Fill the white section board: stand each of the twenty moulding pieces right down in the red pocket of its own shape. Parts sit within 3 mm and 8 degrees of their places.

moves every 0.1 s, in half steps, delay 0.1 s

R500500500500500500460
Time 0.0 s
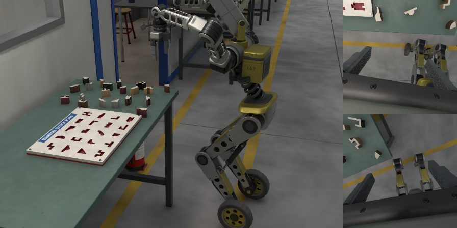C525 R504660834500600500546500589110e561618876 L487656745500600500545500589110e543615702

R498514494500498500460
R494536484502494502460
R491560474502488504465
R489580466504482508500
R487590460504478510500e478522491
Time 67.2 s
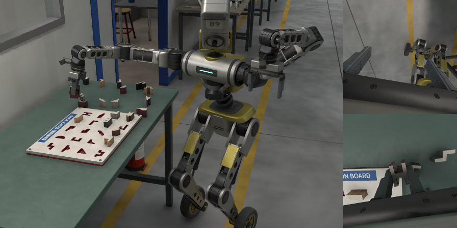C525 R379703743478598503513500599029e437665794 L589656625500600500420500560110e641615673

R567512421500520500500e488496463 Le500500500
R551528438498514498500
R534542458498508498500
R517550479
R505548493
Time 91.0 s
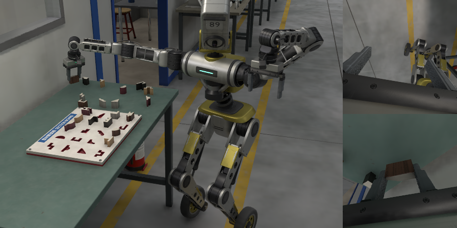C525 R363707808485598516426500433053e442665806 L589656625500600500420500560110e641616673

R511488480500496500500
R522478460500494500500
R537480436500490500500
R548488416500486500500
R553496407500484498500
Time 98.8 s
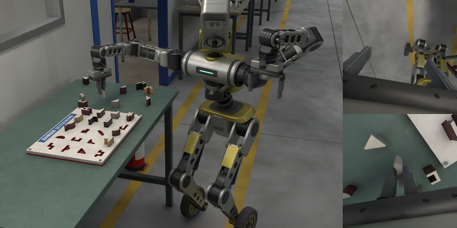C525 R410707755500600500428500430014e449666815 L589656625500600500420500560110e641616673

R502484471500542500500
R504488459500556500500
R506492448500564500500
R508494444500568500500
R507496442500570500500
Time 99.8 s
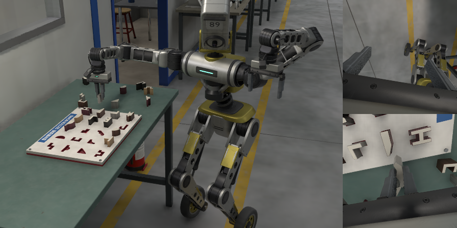C525 R413703730500600500406500533014e438665797 L589656625500600500420500560110e641616673

R507500442500570500500
R507500442500572500500
R507500442500572500500e489490451
R507500440498570500500
R507500440498570500500
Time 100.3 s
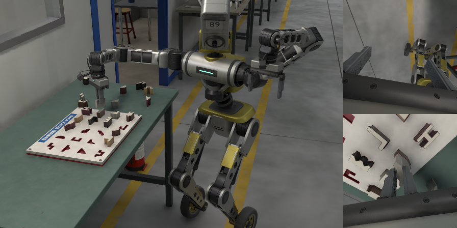C525 R415703714500600500446500584014e433664783 L589656625500600500420500560110e641616673

R507500442500572500500
R507500442500572500500
R507500442500570500500
R507500440500570500500
R507500440500570500500
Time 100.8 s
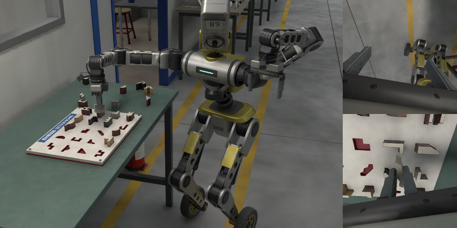C525 R417703698501600500508500600014e432663769 L589656625500600500420500560110e641615673

R507502442500570502500e504492449
R505502443498570502500e506488446
R505502443498570500500
R507504442498570500500
R508508444500564500500
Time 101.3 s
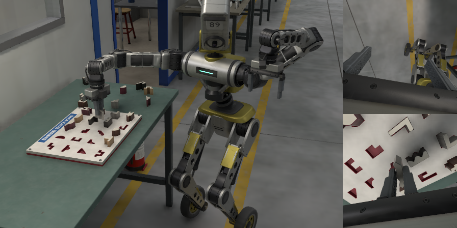C525 R419704681500600500571500570014e434662751 L589656625500600500420500560110e641616673

R505514451500554500500
R503526465500534500500
R503536477498516500500
R502544490500506500500
R502544498500502500500
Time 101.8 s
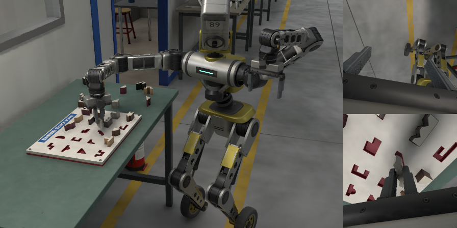C525 R420710673500600499588500548014e436664743 L589656625500600500420500560110e641616673

R500538500
R498526500
R500522500
R500518500
R500512500
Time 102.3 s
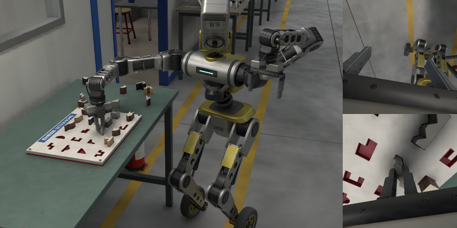C525 R420718673500600500588500548014e436668743 L589656625500600500420500560110e641616673

hold
hold
R500502500500500500510
hold
hold
hold
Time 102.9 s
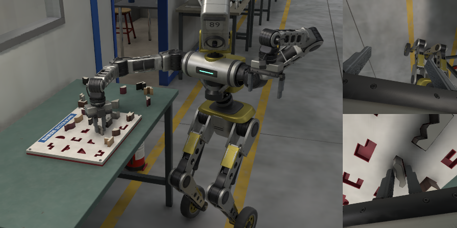C525 R420719673500600500588500548024e436669743 L589656625500600500420500560110e641616673

R500486500
R500462500e500476500 Le502500500
R493448517500494502500
R481454545502486502500
R470470571507470503500
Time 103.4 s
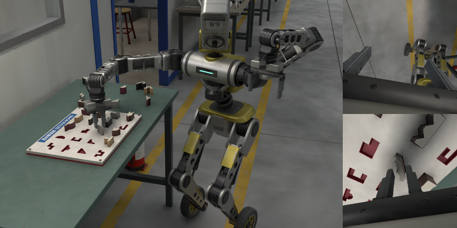C525 R419713674500600500587500549024e435665744 L589656625500600500420500560110e641616673

R464482584509450505500
R461492589509438509527
R459496591510432511500
R457500589508430511500
R459500589508430511500
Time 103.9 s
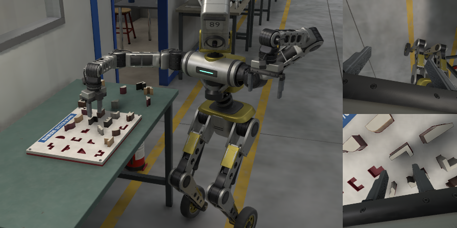C525 R410708696492600505557501582051e432664762 L589656625500600500420500560110e641616673

R459500587506430513500e506500590
R458500585502430514500e515498599
R458500585500430514500
R460500585500428514500
R460498583498428514500
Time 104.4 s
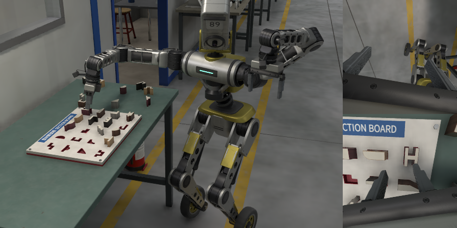C525 R399708719478598498496501600051e434664787 L589656625500600500420500560110e641616673

R462500583496430513500
R462500581494430513500
R464502580494428513500
R469506574492430511500
R475510560491434509500
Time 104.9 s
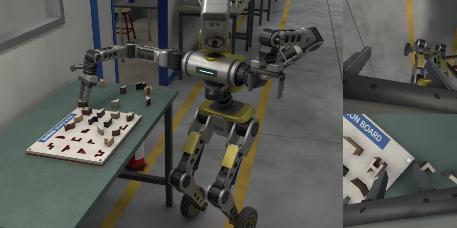C525 R389708741474594477436500576051e446666811 L589656625500600500420500560110e641616673

R482514543493444507500
R490518526495460505500
R496514511496478503500
R499506504
R500502500500498500500
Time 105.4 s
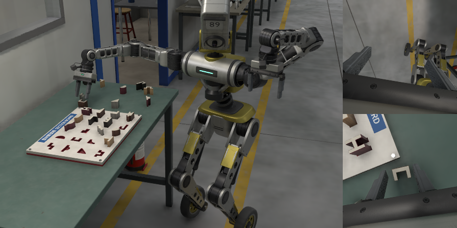C525 R384712751482590461410500543051e451667817 L589656625500600500420500560110e641616673

hold
hold
R500512500
R500526500
R500534502
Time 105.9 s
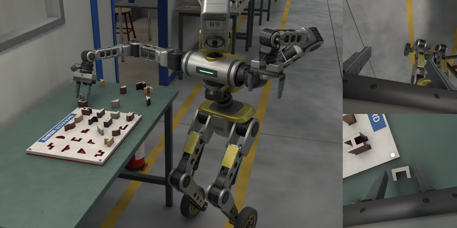C525 R384714751482590461409500542051e451667817 L589656625500600500420500560110e641616673

R500532500
R500526500
R500520500
R500512500
hold
